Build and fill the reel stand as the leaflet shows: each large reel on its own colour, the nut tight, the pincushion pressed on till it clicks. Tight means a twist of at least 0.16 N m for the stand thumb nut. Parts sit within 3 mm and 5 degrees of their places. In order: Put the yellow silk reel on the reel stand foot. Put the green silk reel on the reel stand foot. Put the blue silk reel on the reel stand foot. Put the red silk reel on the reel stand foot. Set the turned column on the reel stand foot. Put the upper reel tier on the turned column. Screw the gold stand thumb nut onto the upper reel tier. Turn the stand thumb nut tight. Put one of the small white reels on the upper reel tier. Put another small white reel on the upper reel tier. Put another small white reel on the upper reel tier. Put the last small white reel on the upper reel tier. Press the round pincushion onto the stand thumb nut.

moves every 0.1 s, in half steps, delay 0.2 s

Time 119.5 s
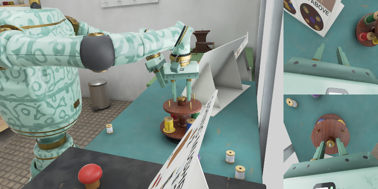C522 R526583435500600500401500510036e470526390 L518588492532594488464500407040e475552564

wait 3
R497498499500500500492
hold
hold
R498500501500548500500
R498500501500596500500
R498500501500614500500
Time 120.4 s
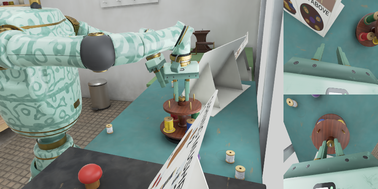C522 R527583435500600500401500514023e470526390 L518588492532594488464500407040e475552564

R498500501499614503500
R498500501501614502500
R500500500500616500500e500470504
R498498501500618500500
R498498501501618502500
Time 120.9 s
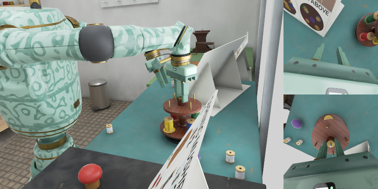C522 R527584436500600500454500589024e470521390 L518588492532594488464500407040e475552564

R500498500501618502500
R500498500500616500500
R498498501500616500500
R498498501500616500500e499466513
R499498498500616500500
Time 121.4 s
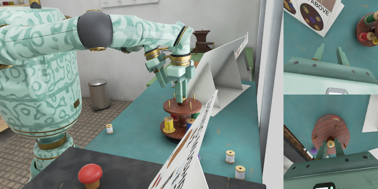C522 R527584436500600500558500582025e470514392 L518588492532594488464500407040e475552564

R499498498501610502500
R499498498501568502500
R497498499500524500500
hold
hold
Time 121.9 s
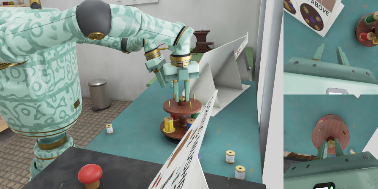C522 R527584435500600500600500500023e470508395 L518588492532594488464500407040e475552564

R497498499500500500514
hold
hold
hold
R500498500500492500500
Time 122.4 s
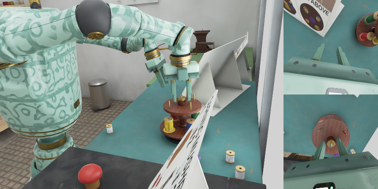C522 R526584435500600500600500499037e470507395 L518588491532594488464500407040e475552564

R498496501499454498500
R498494501499412498500
R499492498500394500500
R501492497500392500500
R500492500499390498500
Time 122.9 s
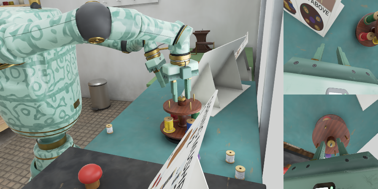C522 R526583436500600500590500543037e470509394 L518588492532594488464500407040e475552564

R498492501499390498500e501518494
R498492501500392500500e500514496
R500494500500390500500
R499492498499392498500
R497492499499392498500
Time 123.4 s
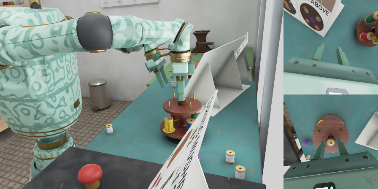C522 R527581436500600500509500600037e470515391 L518588492532594488464500407040e475552564

R500492500500392500500
R500494500500390500500
R500494500499392498500
R497492499499392498500
R497492499500392500500
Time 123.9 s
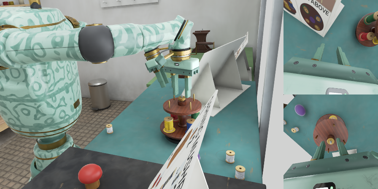C522 R527579435500600500419500558037e470521390 L518588492532594488464500407040e475552564

R498494501500398500500
R500496500499438498500
R499498498499478498500
hold
hold
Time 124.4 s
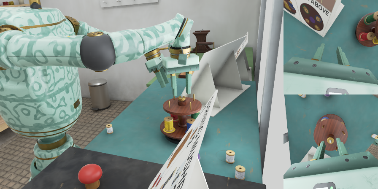C522 R527578435500600500401500484037e470526390 L518588492532594488464500407040e475552564

R501492497498490497515
R505490490494478494500
R515502464491468489500
R527516438487460487500e489514472
R535526421487458487500e486520466
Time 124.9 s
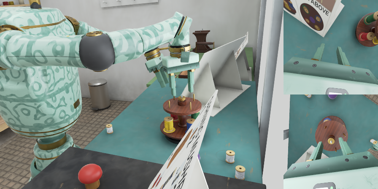C522 R528577434503600497404502472052e470526389 L518588492532594488464500407040e475552564

R539530416489458486500
R539530416487456484500
R535528418486454485500
R536526422485454484500
R537530424486452483500
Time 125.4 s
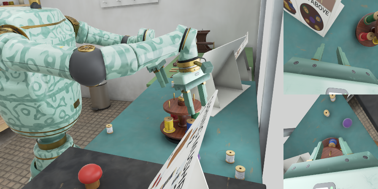C522 R537584412518598490424508435052e466532380 L518588492532594488464500407040e475552564

R536538434486452483500
R535544447485452484500
R532552468485452484500
R526558485487456484500
R520554494491464487500
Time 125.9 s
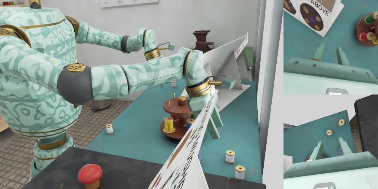C522 R546593395535593489458505410052e460540373 L518588491532594488464500407040e475552564

R514542500494474490500
R508524502496486493500
hold
hold
hold
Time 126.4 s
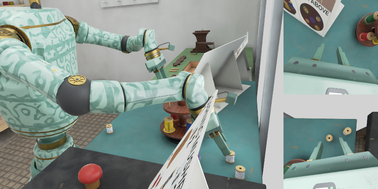C522 R551605393546589493486500401052e458547373 L518588491532594488464500407040e475552564

R507514503
R515528505
R515532505
R514530503
R513526499
R513524499
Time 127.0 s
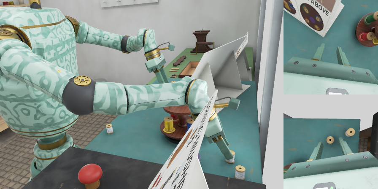C522 R554610394546589494486500401052e460549378 L518588492532594488464500407040e475552564

R507514500
hold
hold
R497498499500498500469
hold
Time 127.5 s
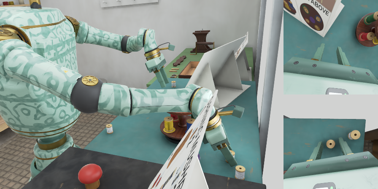C522 R557615394546589494486500401052e462551383 L518588492532594488464500407040e475552564

R500500500500500500500
hold
hold
R500498500500500500497
hold
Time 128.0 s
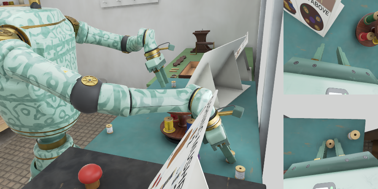C522 R556615394546589494487500401024e462551383 L518588492532594488464500407040e475552564

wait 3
R498476501
R498450501500498500500
R498424501500494500500
R498410504500490500500e498458468
R491408523500486500500
R479416542501484502500
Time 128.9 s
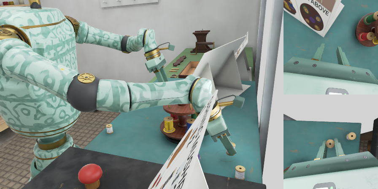C522 R556606394546588495489500401024e461547379 L518588492532594488464500407040e475552564

R470430560501486502500
R464444573500488500500
R462454582500488500500
R460462585501488502500
R458464586501488502500
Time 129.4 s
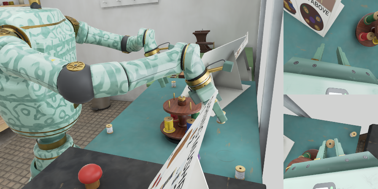C522 R551585406547588500501500400024e460539373 L518588492532594488464500407040e475552564

R456462588501488502500
R457464585501488502500
R459466581500490500500
R468478568500490500500
R476490548501490502500
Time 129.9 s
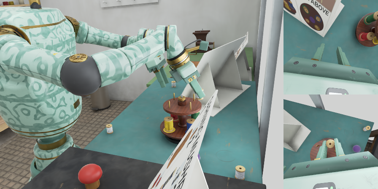C522 R540575429547588506512500401024e463535375 L518588492532594488464500407040e475552564

R487498525501494502500
hold
hold
hold
R512506504
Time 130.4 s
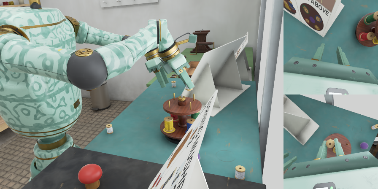C522 R535573440546588509518500402024e465534379 L518588491532594488464500407040e475552564

R524514508
R522516508
R512514504
R504514502
R500516500
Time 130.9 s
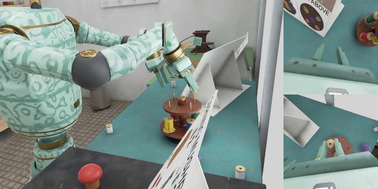C522 R539576441545589509518500402024e466535382 L518588492532594488464500407040e475552564

R498522501
R500530500
R500530500
R498526501
R497514499
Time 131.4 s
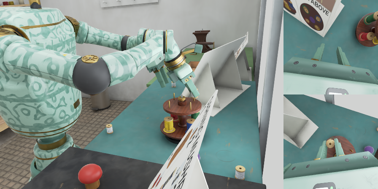C522 R539582441546589509518500402024e466538383 L518588492532594488464500407040e475552564

hold
hold
R500500500
R500500500500500500513
hold
hold
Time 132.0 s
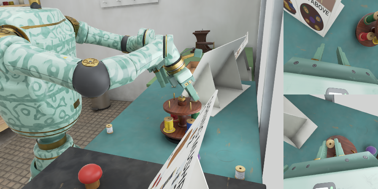C522 R539585441546588509518500402024e465540383 L518588492532594488464500407040e475552564

hold
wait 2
R500476500500500500515
R499452498500502500500
R500430493499514498500e509452499
R503428482499526498500
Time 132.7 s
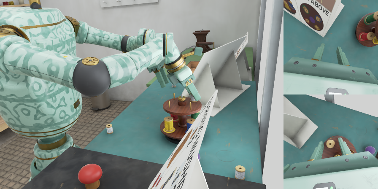C522 R539582441546588509518500402052e465540383 L518588492532594488464500407040e475552564

R509464451499532498500
R516512421499532498500
R518540410501528497500
R516548411501524497500
R513550413499524498500
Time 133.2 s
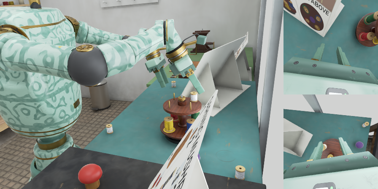C522 R542574428548588496493500400052e465532380 L518588492532594488464500407040e475552564

R515552412498526497500
R516552414498526497500
R516552414499526498500
R514552415499524498500
R514550415498524497500
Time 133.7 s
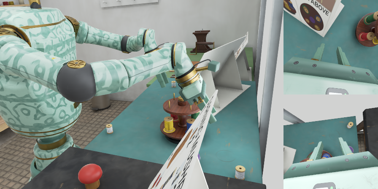C522 R546588404548587485470499405052e460538373 L518588491532594488464500407040e475552564

R514550418500522496500
R514552422501520497500
R514542441499518498500
R512532464499516498500
R506518484499512498500
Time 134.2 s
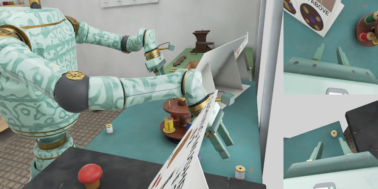C522 R550601384545586475452500412052e458544372 L518588491532594488464500407040e475552564

hold
R500498500
hold
hold
hold
hold
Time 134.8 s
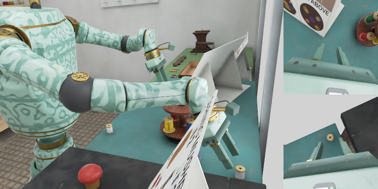C522 R552606379543585471445500417052e459546375 L518588492532594488464500407040e475552564

hold
R501498502
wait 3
R506512494
R512526490
R514532489
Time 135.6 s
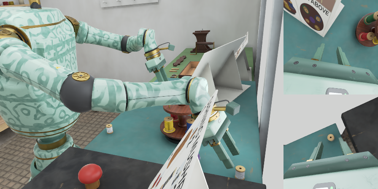C522 R552606379544585471445500417052e459546375 L518588492532594488464500407040e475552564

R512528490
R512526492
R512522492
R507512496
hold
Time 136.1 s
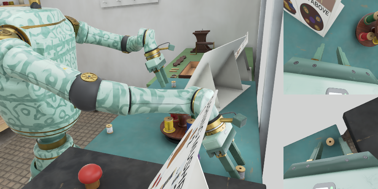C522 R556614376543585471445500417052e462549382 L518588492532594488464500407040e475552564

hold
hold
R499500498500500500469
hold
hold
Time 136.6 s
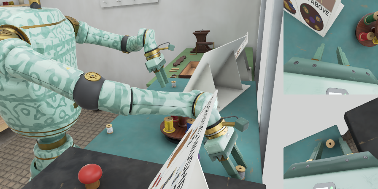C522 R557615376544585471445500417049e463549385 L518588492532594488464500407040e475552564

hold
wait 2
R501476502500496500500
R499452506500490500500
R487442525500476500500
R473440546500464500500e469476430
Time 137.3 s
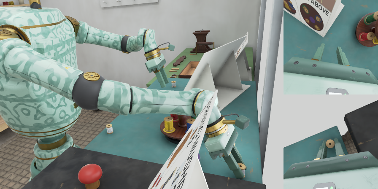C522 R557612376544585472447500415024e463549384 L518588492532594488464500407040e475552564

R461436561500464500500
R457436570501468502500
R457436573501466502500
R455436574501460502500
R455436574501458502500
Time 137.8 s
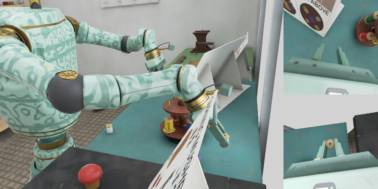C522 R549596390551585486474500403024e456543368 L518588492532594488464500407040e475552564

R453434575501458502500
R453434578500460500500
R452436576500460500500
R455444574501460502500
R458456568501460502500
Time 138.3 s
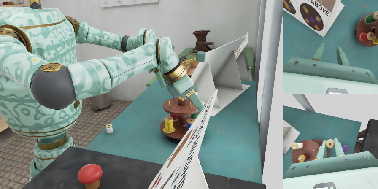C522 R537580409553585504508499400024e452536361 L518588492532594488464500407040e475552564

R472488544501466502500
R487516520501474502500
R497518507500484500500
R498506501
hold
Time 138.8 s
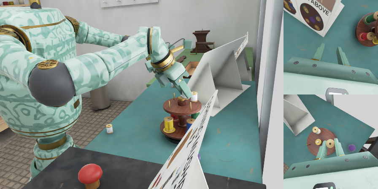C522 R529574423548585521540500408024e451535360 L518588491532594488464500407040e475552564

hold
R513502509
R524506515
R520508513
R510510505
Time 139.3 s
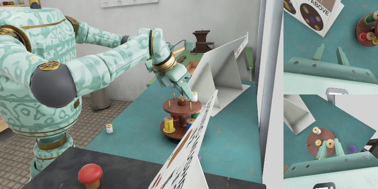C522 R531575424548585521541500409024e452535361 L518588491532594488464500407040e475552564

R503512501
R500514500
R498522501
R498530501
R498530501
